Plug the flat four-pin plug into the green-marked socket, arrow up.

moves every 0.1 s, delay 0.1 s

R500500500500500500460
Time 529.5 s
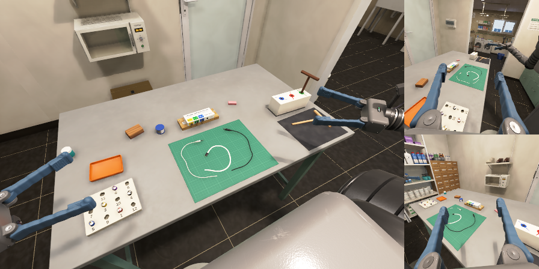C548 R590593366410507543542488590124e618615265 L434589300574507567567503426124e397630187

R494503500500497499460
R485508499500493497460
R473515499501487495460
R464520498501483493460
R459523498501480492460
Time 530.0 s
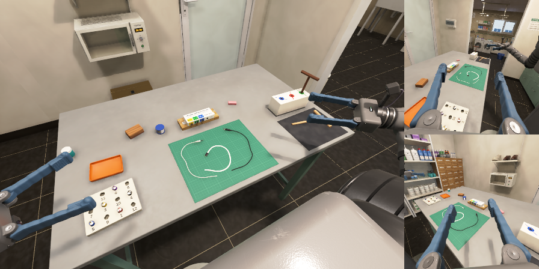C548 R583597366406511532530485594084e620613268 L434589300574507567567503426124e397630187

R457524498501479491460
R456524498501479491460
R455525498501478490468
R455525498501478490500
R456525498501478490500e501481541
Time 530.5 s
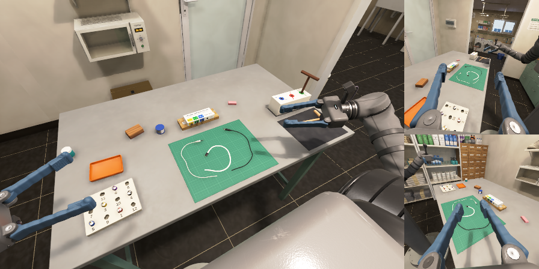C548 R563608365403524501497482598035e624605282 L435589300574507567567503426124e397630187

R457525498501479491500
R457525498501479491500
R457525498501479491500
R458524498501479491500
R458525498501479490500
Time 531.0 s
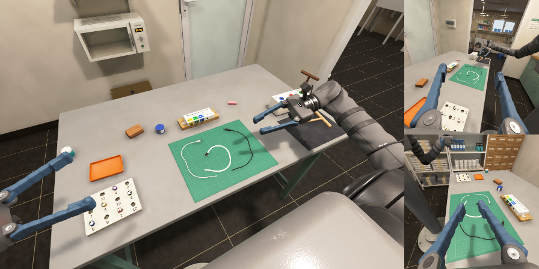C548 R544618364411536471463483591034e621597302 L435589300574507567567503426124e397630187

R458525498501479490500
R458525499501479490500
R458525499501479491500
R458525499502479491500
R458525499502479491500
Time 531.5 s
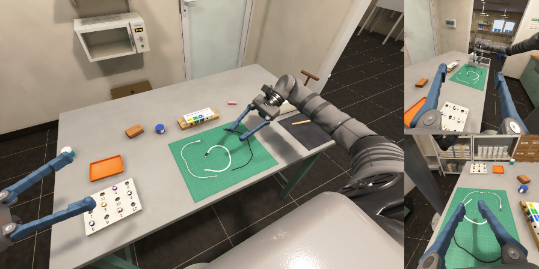C548 R527629364430547446434489575034e605596322 L435589300574507567567503426124e397630187

R459523499502479491500
R461522500502480491500
R465519500501483492500
R470517500501485493500
R476514500501488494500
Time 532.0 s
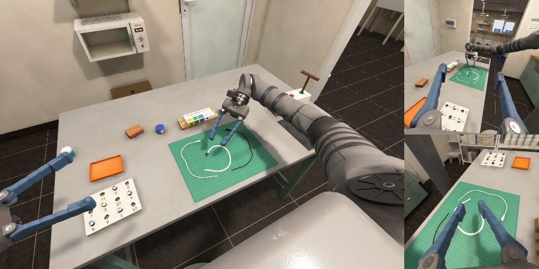C548 R511638363454555430415497553034e583594338 L435589300574507567567503426124e397630187

R481511500502490496500
R487508500501494497500
hold
R498502500500499499500
R500500500
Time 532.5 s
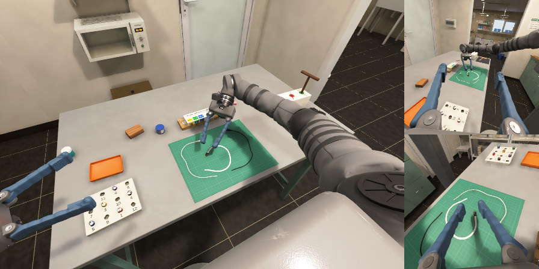C548 R505641363463557426411500545034e574593342 L435589300574507567567503426124e397630187

hold
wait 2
Re503492503
Re505485506
Re505479508
Re504478508
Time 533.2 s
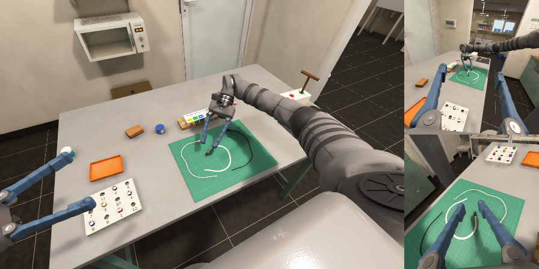C548 R505641363463557426411500545034e575589343 L435589300574507567567503426124e397630187

Re504477508
Re502477508
Re501477508
Re500477508
Re498476507
